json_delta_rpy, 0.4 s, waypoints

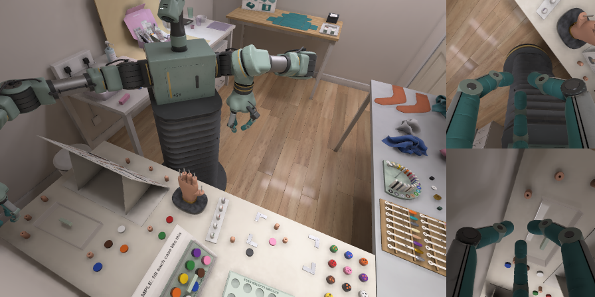R 444 -667 154, 14 -6 -99, -57 82 -13, 23, tips 0 -19 146, 17 9 146, -17 10 146. L 425 108 322, 0 0 -100, 55 -83 0, 23, tips 0 20 146, 17 -10 146, -17 -10 146. Base. Camera 956 -174 844, -62 27 -73, 35 94 6

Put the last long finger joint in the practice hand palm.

{"right": {"position": {"x": 0.8, "y": -20.0, "z": -85.2}, "rotation": {"roll": -0.8, "pitch": -0.8, "yaw": -15.6}, "thumb": {"thumb_x": 0.0, "thumb_y": -1.1, "thumb_z": -0.4}, "index": {"index_x": -0.6, "index_y": 0.4, "index_z": -0.9}, "middle": {"middle_x": 0.0, "middle_y": 0.0, "middle_z": -0.1}}, "left": {"position": {"x": -0.2, "y": 0.5, "z": 0.1}, "rotation": {"roll": -0.1, "pitch": 0.0, "yaw": 0.0}, "thumb": {"thumb_x": 0.0, "thumb_y": 0.1, "thumb_z": 0.0}, "index": {"index_x": 0.2, "index_y": 0.7, "index_z": -0.1}, "middle": {"middle_x": 0.0, "middle_y": -0.1, "middle_z": 0.0}}, "base": {"forward": 0.0, "left": 0.2, "turn_left": 0.0}}
